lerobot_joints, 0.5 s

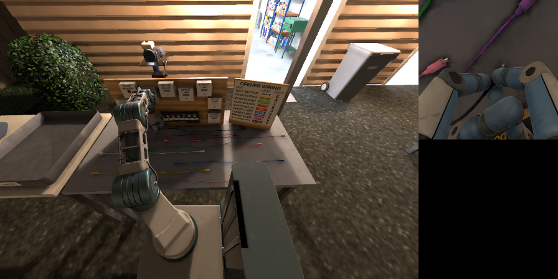R joints 42 36 55 57 2 68 2, 294 -610 51, -1 1 -100, 16 -99 -1, 2, tips 0 -9 157, 20 0 158, 0 12 156, 24 0 99. Torso joints 576. Base. Head -90 48. Camera -60 84 726, 0 -67 -74, -100 0 0
{"j1.pos": 41.6, "j2.pos": 35.6, "j3.pos": 55.1, "j4.pos": 57.3, "j5.pos": 1.5, "j6.pos": 68.2, "j7.pos": 2.0, "grip.pos": 1, "thumb_x.pos": 0.0, "thumb_y.pos": -9.2, "thumb_z.pos": 157.0, "index_x.pos": 19.6, "index_y.pos": 0.0, "index_z.pos": 157.8, "middle_x.pos": 0.0, "middle_y.pos": 12.0, "middle_z.pos": 156.4, "ring_x.pos": 23.7, "ring_y.pos": 0.0, "ring_z.pos": 98.6, "t1.pos": 575.9, "forward.pos": 0.0, "left.pos": 0.0, "turn_left.pos": 0.0, "pan.pos": -90.0, "tilt.pos": 48.0}

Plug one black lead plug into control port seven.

{"j1.pos": 42.1, "j2.pos": 36.9, "j3.pos": 50.7, "j4.pos": 57.3, "j5.pos": -3.1, "j6.pos": 72.2, "j7.pos": 7.0, "grip.pos": 0, "thumb_x.pos": 0.0, "thumb_y.pos": -4.5, "thumb_z.pos": 154.8, "index_x.pos": 16.4, "index_y.pos": 0.0, "index_z.pos": 157.5, "middle_x.pos": 0.0, "middle_y.pos": 5.9, "middle_z.pos": 153.3, "ring_x.pos": 23.4, "ring_y.pos": 0.0, "ring_z.pos": 98.7, "t1.pos": 575.9, "forward.pos": -0.1, "left.pos": 0.0, "turn_left.pos": 0.0, "pan.pos": -89.9, "tilt.pos": 48.0}
